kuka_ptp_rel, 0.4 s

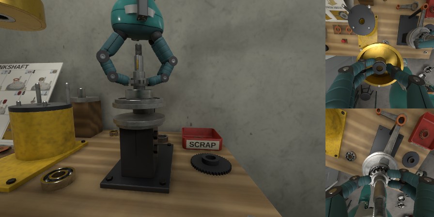R joints 136 43 -86 96 -67 84 -23, 458 13 175, 0 1 -100, 23 -97 -1, 31, tips 0 -25 129, 12 22 130, -12 23 130. L joints 151 79 -91 107 -56 100 -42, 427 205 303, 1 0 -100, -21 -98 0, 22, tips 0 21 144, 12 -18 146, -12 -18 146. Torso joints 386. Base. Head -5 8. Camera 188 -8 171, 99 -9 -14, -9 -100 0

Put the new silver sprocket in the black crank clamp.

R: PTP_REL {A1 -0.54, A2 -0.09, A3 -0.26, A4 0.22, A5 -0.55, A6 -0.52, A7 0.10}
R: GRIP(17.4)
R: SET_thumb({thumb_x 0.0, thumb_y -12.0, thumb_z 5.7})
R: SET_index({index_x 0.0, index_y 10.0, index_z 3.9})
R: SET_middle({middle_x 0.0, middle_y 10.3, middle_z 3.9})
L: GRIP(7.1)
